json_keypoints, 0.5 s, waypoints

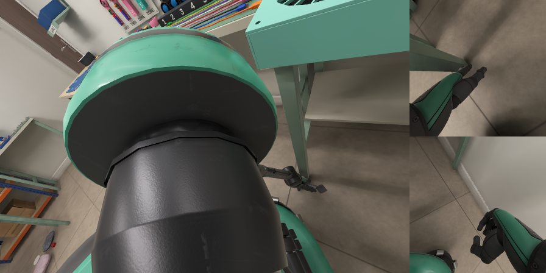R 348 -201 451, -33 1 -94, 88 -35 -31, 5, tips 18 32 106, 18 61 108, 7 44 74, -10 40 66, -21 39 60. L 261 283 56, -40 -38 -83, -60 -57 56, 20, tips 69 -88 86, 34 -145 95, 3 -102 135, -23 -148 94, -49 -123 83. Base. Head 80 49. Camera 224 77 980, -28 65 -71, 84 -18 -50
{"right": {"points": [387.7, -201.7, 564.7, 337.0, -196.6, 455.3, 359.3, -205.5, 447.5], "thumb": [17.6, 32.4, 106.1], "index": [17.9, 61.5, 107.5], "middle": [6.5, 43.7, 73.9], "ring": [-10.1, 40.2, 66.1], "little": [-21.3, 38.8, 59.6]}, "left": {"points": [309.8, 328.9, 156.0, 249.2, 271.4, 67.5, 273.5, 294.5, 45.0], "thumb": [68.9, -87.9, 86.4], "index": [34.1, -145.0, 94.6], "middle": [2.8, -101.7, 134.9], "ring": [-23.3, -147.9, 93.5], "little": [-48.8, -123.0, 83.3]}, "base": [0.0, 0.0, 0.000], "head": [1.389, 0.850]}

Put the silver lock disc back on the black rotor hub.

{"right": {"points": [387.7, -201.7, 564.7, 336.9, -196.6, 455.3, 359.4, -205.5, 447.5], "thumb": [17.6, 32.5, 106.1], "index": [17.7, 61.2, 107.4], "middle": [6.5, 43.7, 74.0], "ring": [-10.1, 40.2, 65.4], "little": [-21.1, 39.5, 58.9]}, "left": {"points": [311.3, 327.1, 157.0, 250.8, 269.8, 68.4, 274.8, 292.6, 46.2], "thumb": [69.2, -87.9, 86.1], "index": [34.6, -145.9, 92.6], "middle": [2.9, -101.7, 135.0], "ring": [-23.3, -148.1, 93.5], "little": [-49.0, -124.2, 82.2]}, "base": [-0.1, 0.1, 0.000], "head": [1.387, 0.850]}
